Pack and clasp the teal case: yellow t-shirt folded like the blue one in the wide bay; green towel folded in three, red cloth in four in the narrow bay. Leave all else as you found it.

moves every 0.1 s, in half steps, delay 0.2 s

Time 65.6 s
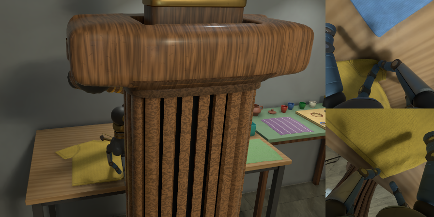C521 R454709572500600500596500529051t500490679i640500660m500560679r360500660e527589628 L474711660500600500589500545000t500507677i640500661m500487680r360500661e409600589

R502512498
R500508498
R500506496
R496504496
R492502496
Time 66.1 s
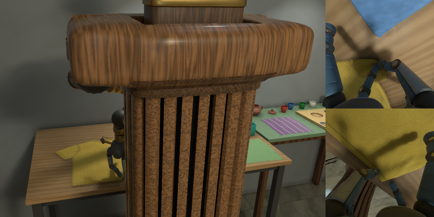C521 R455713572500600500596500529051t500490679i640500660m500560679r360500660e527592627 L474711660500600500589500545000t500507677i640500661m500487680r360500661e409600589

R486500494
R482498494
R480500493
R482500494
R488500494
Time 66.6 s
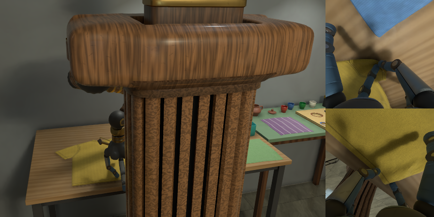C521 R451713571500600500596500529051t500490679i640500660m500560679r360500660e523593626 L474711660500600500589500545000t500507677i640500661m500487680r360500661e409600589

R492502496
R496506496
R500506498
R502506498
R502506498
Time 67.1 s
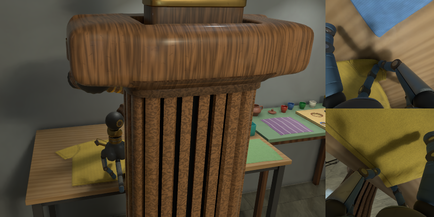C521 R448715570500600500596500529051t500490679i640500660m500560679r360500660e521594624 L474711660500600500589500545000t500507677i640500661m500487680r360500661e409600589

hold
R502504500
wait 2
L502498498
Rm500507500
Rm500517501
hold
Rm500517500
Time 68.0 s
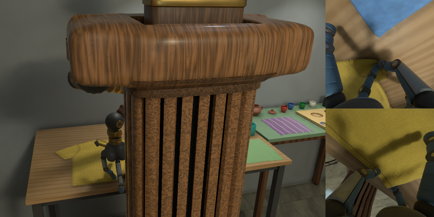C521 R448715570500600500596500529055t500491678i640500660m500565679r360500660e521594624 L474711660500600500589500545000t500507677i640500661m500487680r360500661e409600589

Rm500517499
Rm500514499
Rm500510500
Rm500507500
Rm500506501
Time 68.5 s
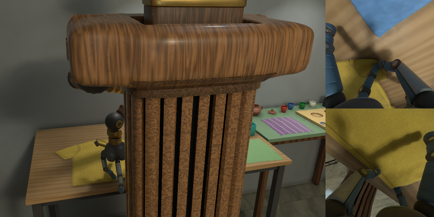C521 R448715570500600500596500529075t500491678i640500660m500586679r360500660e521594624 L474711660500600500589500545000t500507677i640500661m500487680r360500661e409600589

Rm500506501
Rm500505500
Rm500506500
Rm500506500
Rm500505500
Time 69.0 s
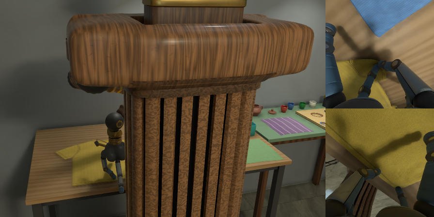C521 R448715570500600500596500529083t500491678i640500660m500594679r360500660e521594624 L474711660500600500589500545000t500507677i640500661m500487680r360500661e409600589

Rm500505500
Rm500505500
Rm500505500
Rm500506499
Rm500506499
Rm500506499
Rm500505499
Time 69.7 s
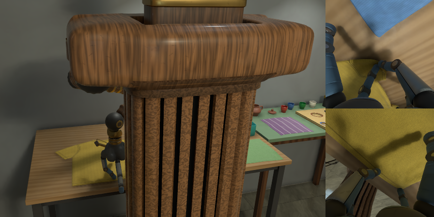C521 R448715570500600500596500529095t500491678i640500660m500605679r360500660e521594624 L474711660500600500589500545000t500507677i640500661m500487680r360500661e409600589

Rm500505499
hold
hold
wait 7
R504498498
R504492498
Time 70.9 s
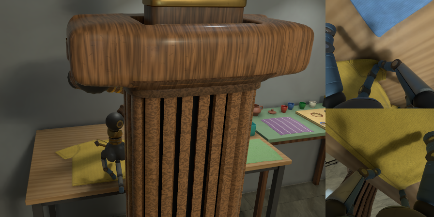C521 R448715570500600500596500529103t500491678i640500660m500613677r360500660e521594624 L474711660500600500589500545000t500507677i640500661m500487680r360500661e409600589

R502486500
R502484500
R502482498
R502482498
R502484498
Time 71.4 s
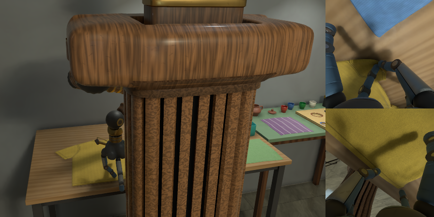C521 R449712571500600500596500529104t500490679i640500660m500613677r360500660e522592625 L474711660500600500589500545000t500507677i640500661m500487680r360500661e409600589

R502488498
R502492498
hold
hold
hold
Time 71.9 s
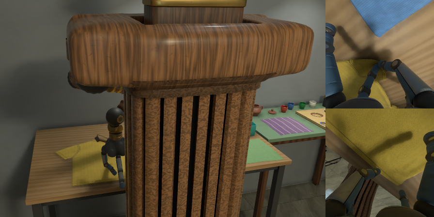C521 R449709571500600500596500529104t500490679i640500660m500613677r360500660e522590626 L474711660500600500589500545000t500507677i640500661m500487680r360500661e409600589

Rm500494501
Rm500483506
Rm500483505
Rm500483505
Rm500482503
Rm500482503
Rm500482502
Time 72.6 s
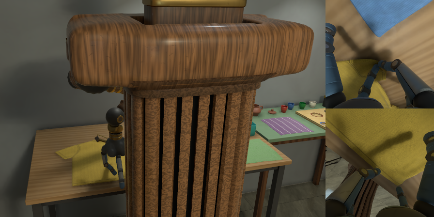C521 R449709571500600500596500529084t500490679i640500660m500593683r360500660e522590626 L474711660500600500589500545000t500507677i640500661m500487680r360500661e409600589

Rm500482501
Rm500482500
Rm500482499
Rm500483498
Rm500483498
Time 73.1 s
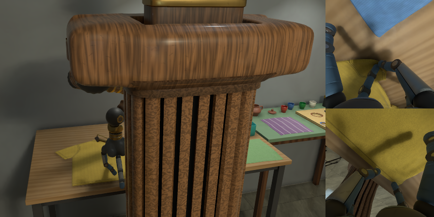C521 R449709571500600500596500529053t500490679i640500660m500563685r360500660e522590626 L474711660500600500589500545000t500507677i640500661m500487680r360500661e409600589

Rm500483497
R506496502502506500500m500485497
R512494506502510500500m500486497
R520492509500516500500m500487497
R524490511500522500500m500489498
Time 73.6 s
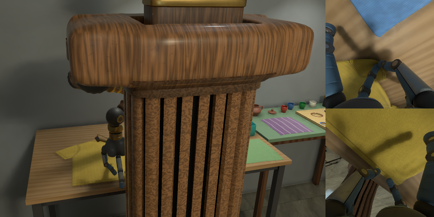C521 R450709571500600501597500526031t500490679i640500660m500541682r360500660e523590626 L474711660500600500589500545000t500507677i640500661m500487680r360500661e409600589

R526490513500524500500
R528492513500526500500m500496499
R528494513500526500500
R526496513500526500500
R524498511500526500500
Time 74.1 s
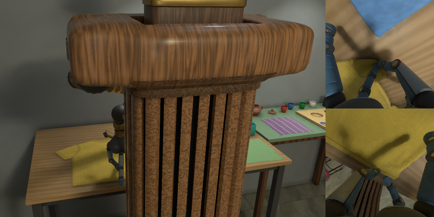C521 R457707575500600500600500502018t500490679i640500660m500528679r360500660e533590629 L474711660500600500589500545000t500507677i640500661m500487680r360500661e409600589

R524498511500526500500
R524500509500528500500
R522502509500528500500
R520506509500526500500
R520508511500526498500
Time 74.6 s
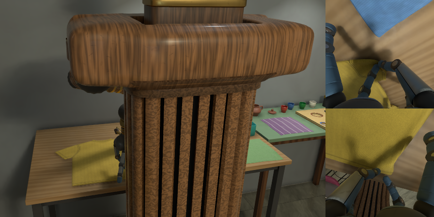C521 R463707578500600500598500478018t500490679i640500660m500528679r360500660e542593631 L474711660500600500589500545000t500507677i640500661m500487680r360500661e409600589

R520510509500524498500
R516512506502522500500
R512510502502518500500
R508506502500512500500
R504502500500506500500
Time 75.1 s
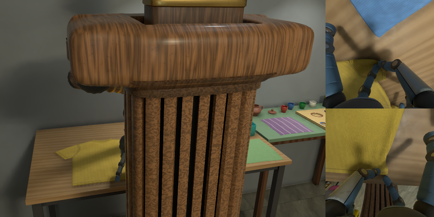C521 R467709581500600500590500456018t500490679i640500660m500528679r360500660e548597631 L474711660500600500589500545000t500507677i640500661m500487680r360500661e409600589

hold
hold
R500504498
R500508498
R500510498
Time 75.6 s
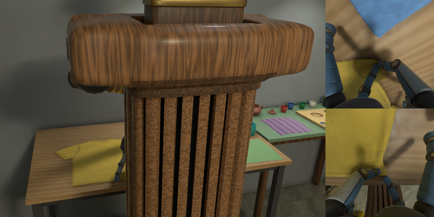C521 R468710582500600500588500453018t500490679i640500660m500528679r360500660e549598631 L474711660500600500589500545000t500507677i640500661m500487680r360500661e409600589

R498512498
R498514498
R500514498
R502510498
R502508498
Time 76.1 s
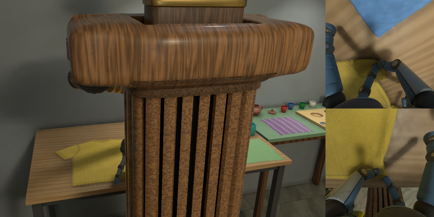C521 R468714582500600500588500453018t500490679i640500660m500528679r360500660e548600630 L474711660500600500589500545000t500507677i640500661m500487680r360500661e409600589

hold
hold
R500504500
Rm500498500
Rm500493500
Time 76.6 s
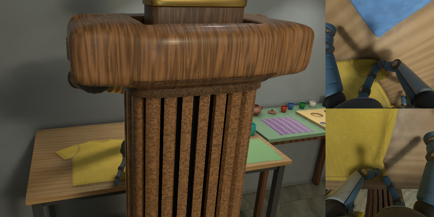C521 R468715582500600500588500453017t500491679i640500660m500527678r360500660e548601630 L474711660500600500589500545000t500507677i640500661m500487680r360500661e409600589

Rm500493500
R502502498m500493500
Rm500493500
Rm500493499
Rm500492499
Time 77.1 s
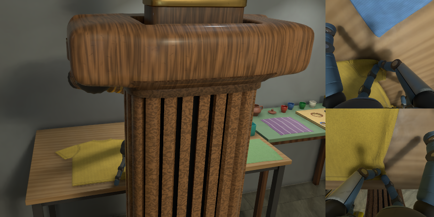C521 R468715582500600500588500453008t500491678i640500660m500518678r360500660e548601630 L474711660500600500589500545000t500507677i640500661m500487680r360500661e409600589

Rm500491497
Rm500490496
Rm500491496
hold
hold
L498496498
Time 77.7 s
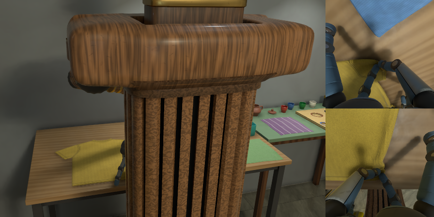C521 R468715582500600500588500453000t500490679i640500660m500509677r360500660e548601630 L474711660500600500589500545000t500507677i640500661m500487680r360500661e409600589

R500494498500494500500 L494488496
R498486496500488500500 L490476496
R494480494500484500500 L482466494
R492480494500480500500 L474460491500502500500
R490484494500478500500 L470462489500504500500
R490488494500478500500 L468466489500504500500
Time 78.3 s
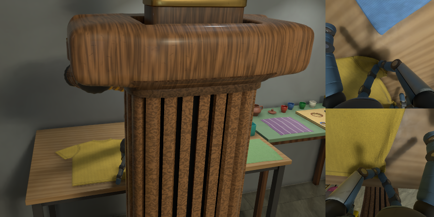C521 R467712581500600500593500464000t500488680i640500660m500506676r360500660e546597631 L470704659500600500590500544000t500507677i640500661m500487680r360500661e403596588

R492490494500478500500 L464470487498504500500
R492492496500478500500 L460472487498506500500
R492494496500478500500 L460476487500506500500
R492494496500480500500 L458480487500506500500
R494496496500484500500 L462484487
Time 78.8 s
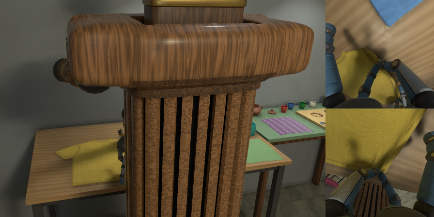C521 R464709580500600500599500485000t500488680i640500660m500506676r360500660e542593631 L460696656500600501592500540000t500507677i640500661m500487680r360500661e393591584

R496498496500488500500 L472488489498504500500
R498498496500494500500 L486494494
R500498498500498500500
hold
R502500498
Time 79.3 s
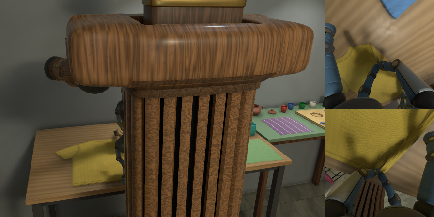C521 R463709579500600500600500494000t500488680i640500660m500506675r360500660e540591631 L453694654500600500593500537000t500507677i640500661m500487680r360500661e387589581

hold
hold
R500498496502496498500 L494494496
R498496496502490498500 L488490494502502498500
R494494494502486496500 L480488491502502494500
R494494492502484496500 L474486491502504494500e469506477
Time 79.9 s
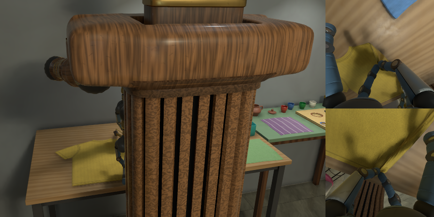C521 R463709579501600501600499497000t500488680i640500660m500506675r360500660e538590631 L452693654500600500593500537000t500507677i640500661m500487680r360500661e386588580

R492494492504480494500 L468484489502504492500e465508473
R490494492504478494500 L464486487502506492500
R488494492504476492500 L460488487504506492500
R490494490506474492500 L460492487504506490500
R490494490506474494500 L460494485502506490500
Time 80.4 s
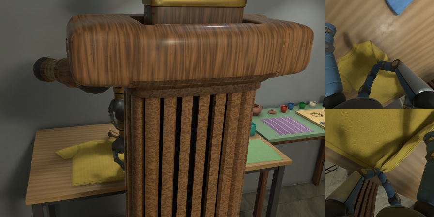C521 R460707578505600504599494515000t500488680i640500660m500506675r360500660e528587629 L444690652507600503594493532000t500507677i640500661m500487680r360500661e375588571

R490496492504474494500 L460496485502506490500
R488498492504474492500 L462502487504506490500
R488500492506476490500 L462506489504504490500
R488500490506476490500 L460512487504504490500
R488500490506476490500 L460516485504506490500
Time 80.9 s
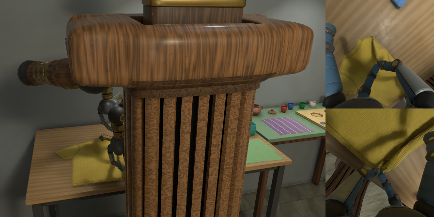C521 R457707576510599511591486539000t500488680i640500660m500506675r360500660e516584624 L433690648517598506595482526000t500507677i640500661m500487680r360500661e364591560

R488500492506476488500 L462520485504506490500
R488500492506476488500 L464520487504506490500
R488502492506476490500 L466522487504506490500
R490502492504476490500 L466522487504504490500
R490504492504476490500 L468522489506504490500
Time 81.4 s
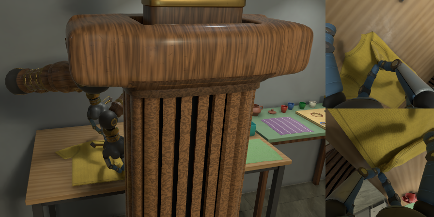C521 R453707574517596520578474557000t500488680i640500660m500505675r360500660e504582618 L422695645527596508594472520000t500507677i640500661m500487680r360500661e357597549

R490504492506476488500 L470524487508506492500
R490506492506476488500 L470528487508506494500
R490508494506478490500 L474528489508506494500
R492510494506480490500 L478526491506504494500
R494508496504484492500 L484522492506504494500
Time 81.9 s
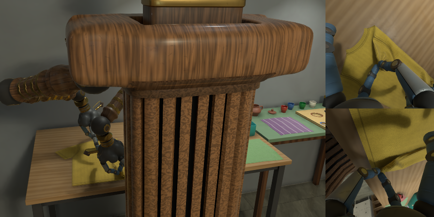C521 R450709572522593529559463572000t500488680i640500660m500505675r360500660e493582610 L413702642535593513592463513000t500507677i640500661m500487680r360500661e354605539

R496506494502488494500 L488516492
R498504496502490496500 L492512494502502498500
hold
hold
hold
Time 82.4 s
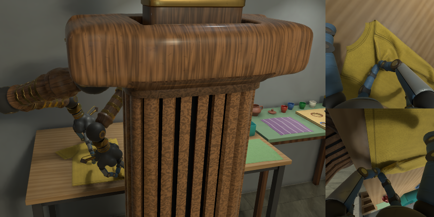C521 R448711571523591535547458578000t500488680i640500660m500505675r360500660e488583606 L409708640539591515591459509000t500507677i640500661m500487680r360500661e354610534

hold
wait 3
R504500498 L500502498
R502500496 L500504496
R502502494 L500506494
R500502492 L498508494
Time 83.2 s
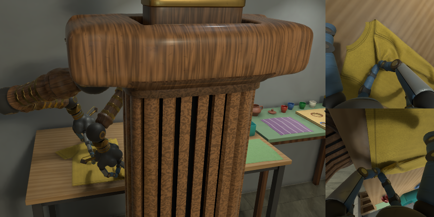C521 R449711571523591535547458578000t500488680i640500660m500505675r360500660e488583606 L409708640539591515591459509000t500507677i640500661m500487680r360500661e354610534

R500500492 L498508496
R502500494 L500504496
hold
hold
R502498498
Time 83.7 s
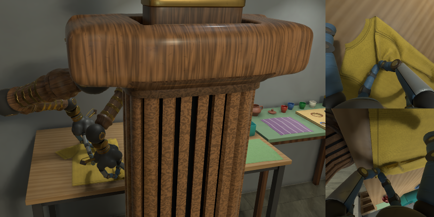C521 R448712570523591535547458578000t500488680i640500660m500505675r360500660e487584605 L408710639539591515591459509000t500507677i640500661m500487680r360500661e354611534

hold
hold
hold
hold
L504498500
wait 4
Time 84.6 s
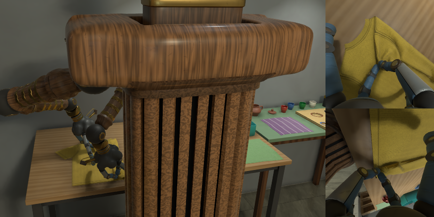C521 R448712570523591535547458578000t500488680i640500660m500505675r360500660e487584605 L409710639539591515591459509000t500507677i640500661m500487680r360500661e354611534

Lt500503502m500493501
hold
Lm500493501
Lm500493500
Lm500493500
Lm500493500
Lm500493500
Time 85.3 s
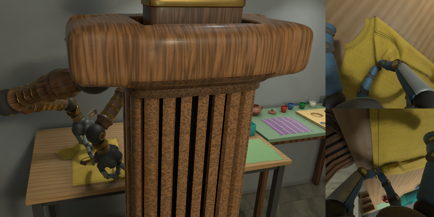C521 R448712570523591535547458578000t500488680i640500660m500505675r360500660e487584605 L409710639539591515591459509013t500510679i640500661m500477681r360500661e354611534

Lm500493500
Lm500496499
Lm500499498
hold
hold
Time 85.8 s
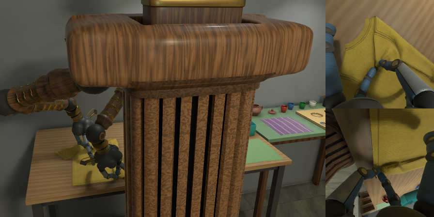C521 R448712570523591535547458578000t500488680i640500660m500505675r360500660e487584605 L409710639539591515591459509020t500510679i640500661m500471679r360500661e354611534

hold
Rt500490500m500505504
hold
Rt500490500
Rt500489499
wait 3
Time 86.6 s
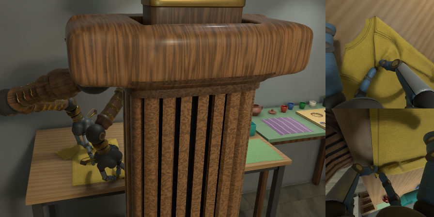C521 R448712570523591535547458578016t500474679i640500660m500509679r360500660e487584605 L409710639539591515591459509020t500510679i640500661m500470679r360500661e354611534

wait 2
R496498494498500502500 L496498496500500502500
R490498490496500502500 L488496494500500504500
R486498484494500504500 L482494494498500506500
R483496480492500506500 L478494493496500508500
R476494483492498508500 L474492491496500510500
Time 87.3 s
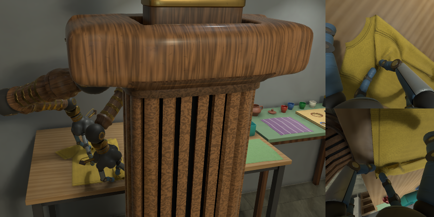C521 R447711568522592533547460578019t500471679i640500660m500509679r360500660e487584605 L407710639537591515592461509020t500510679i640500661m500470679r360500661e353609533

R470490487490498508500 L470490489496502512500
R468484489488498508500 L466484487496502514500e494482504
R470478491488498508500 L468478489498504514500e494480504
R470472491488498508500 L470476489498504512500
R468468493488496508500 L470472489496504512500
